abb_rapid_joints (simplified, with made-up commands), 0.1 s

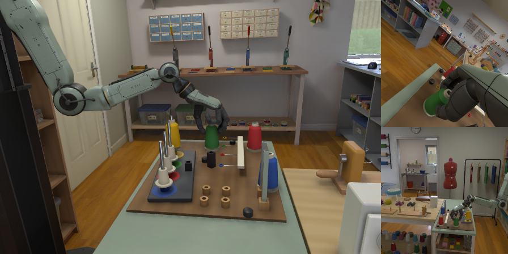R joints -26 11 97 -9 -66 12, 617 254 948, 9 2 -100, 96 25 9, 43, tips 20 25 149, 31 85 150, 8 87 150, -13 49 80. Torso joints 775. Camera 846 -699 1282, -30 90 -31, 95 30 -4
MoveAbsJ [-26.4,10.8,97.0,-8.8,-66.4,12.3], v10, fine, tool0;
g_MoveTo 42.6;
Set_thumb [19.8,24.6,148.9];
Set_index [31.0,85.5,150.5];
Set_middle [8.4,87.3,150.0];
Set_ring [-13.4,48.7,80.0];
Set_torso [775.2];

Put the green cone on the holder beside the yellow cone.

g_MoveTo 33.8;
Set_thumb [19.9,28.6,148.9];
Set_index [31.0,78.5,150.5];
Set_middle [8.4,82.3,150.0];
Set_ring [-13.4,49.0,79.4];
